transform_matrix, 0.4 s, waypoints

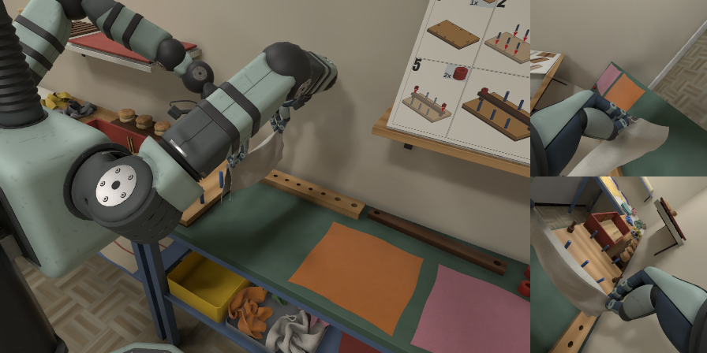R 592 -128 234, 1 1 -100, 1 100 1, 0, tips 13 30 104, 18 39 104, 6 38 105, -11 38 103. L 394 -125 236, -1 0 -100, 0 100 0, 0, tips 14 -39 101, 20 -46 107, 4 -44 104, -11 -38 102. Base. Camera -156 -570 694, 69 44 -58, 55 -84 2
right matrix: -1.000 0.007 0.007 0.592 0.007 1.000 0.006 -0.128 -0.007 0.006 -1.000 0.234; gripper: 0.000; thumb: 0.013 0.030 0.104; index: 0.018 0.039 0.104; middle: 0.006 0.038 0.105; ring: -0.011 0.038 0.103
left matrix: -1.000 0.003 -0.008 0.394 0.003 1.000 0.001 -0.125 0.008 0.000 -1.000 0.236; gripper: 0.000; thumb: 0.014 -0.039 0.101; index: 0.020 -0.046 0.107; middle: 0.004 -0.044 0.104; ring: -0.011 -0.038 0.102
base: 0.000 0.000 0.000

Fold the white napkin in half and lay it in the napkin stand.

right matrix: -1.000 0.007 0.007 0.594 0.007 1.000 0.006 -0.127 -0.007 0.006 -1.000 0.236; thumb: 0.016 0.052 0.094; index: 0.016 0.024 0.096; middle: 0.004 0.031 0.101; ring: -0.011 0.039 0.103
left matrix: -1.000 0.003 -0.008 0.395 0.003 1.000 0.001 -0.125 0.008 0.001 -1.000 0.237; thumb: 0.016 -0.055 0.093; index: 0.015 -0.025 0.098; middle: 0.004 -0.037 0.101
